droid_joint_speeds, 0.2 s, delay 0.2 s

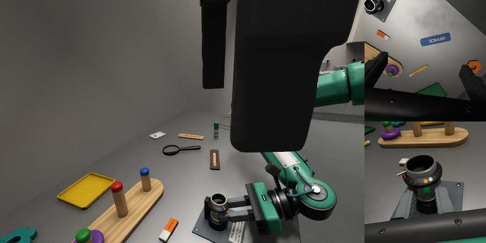R joints 68 38 -115 128 -18 -100 -68, 526 -157 46, 95 -11 -29, -11 -99 0, 26. L joints 121 22 -96 86 -62 97 -116, 576 56 400, 0 0 -100, 0 100 0, 110. Torso joints 651. Base. Camera 599 165 416, 5 -94 -35, -100 -4 -5

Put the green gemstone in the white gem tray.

[0.00, 0.01, 0.01, -0.01, 0.00, 0.01, 0.01, 0.93, 0.00, 0.00, 0.00, -0.01, 0.00, 0.00, 0.00, 0.00, 0.000, 0.000, 0.000, 0.00]
